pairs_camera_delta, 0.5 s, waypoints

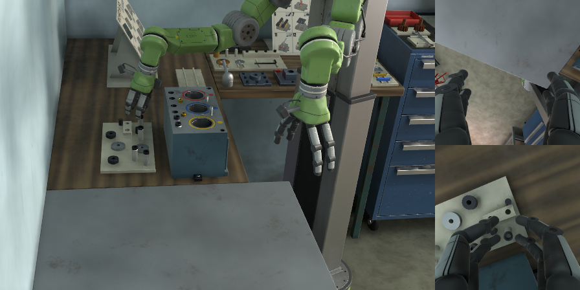R -263 -112 2009, -30 79 53, 22 -48 85, 26, tips 18 -21 147, 18 21 146, -18 21 146, -18 -21 147. L 196 16 1422, -6 86 51, -52 -46 72, 126, tips 18 74 147, 18 -74 147, -18 -74 147, -18 74 147. Base. Camera 1017, 6 -86 -51

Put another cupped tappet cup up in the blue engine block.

R: position x=-1 y=+13 z=+8 grip=-1 thumb thumb_x=+0 thumb_y=+0 thumb_z=+0 index index_x=+0 index_y=+1 index_z=+0 middle middle_x=+0 middle_y=+0 middle_z=+0 ring ring_x=+0 ring_y=-1 ring_z=+0 | L: position x=+0 y=+0 z=+0 | base forward=+0 left=+0 turn_left=+0.0
